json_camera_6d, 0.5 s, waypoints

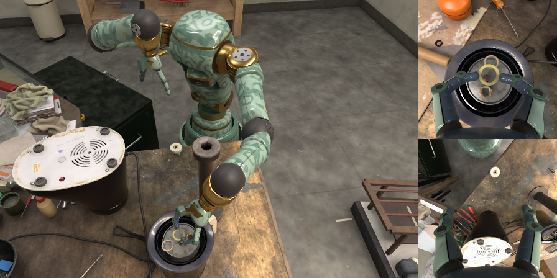R -146 -146 841, -1 69 73, 80 43 -41, 83, tips 0 -50 96, 0 49 97. L -65 207 659, -60 74 31, -47 -64 61, 22, tips 0 18 84, 0 -14 85. Camera 776, 1 -69 -72
{"right": {"position": [-0.146, -0.146, 0.841], "rotation": [0.594, -0.580, 0.557, 0.804, 0.435, -0.405], "gripper": 0.083, "thumb": [0.000, -0.050, 0.096], "index": [0.000, 0.049, 0.097]}, "left": {"position": [-0.065, 0.207, 0.659], "rotation": [-0.650, -0.215, -0.729, -0.471, -0.639, 0.608], "gripper": 0.022, "thumb": [0.000, 0.018, 0.084], "index": [0.000, -0.014, 0.085]}}

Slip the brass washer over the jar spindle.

{"right": {"position": [-0.147, -0.146, 0.842], "rotation": [0.595, -0.580, 0.557, 0.804, 0.435, -0.406], "gripper": 0.083, "thumb": [0.000, -0.049, 0.096], "index": [0.000, 0.049, 0.097]}, "left": {"position": [-0.063, 0.218, 0.668], "rotation": [-0.651, -0.204, -0.731, -0.476, -0.640, 0.603], "gripper": 0.007, "thumb": [0.000, 0.016, 0.083], "index": [0.000, -0.010, 0.083]}}
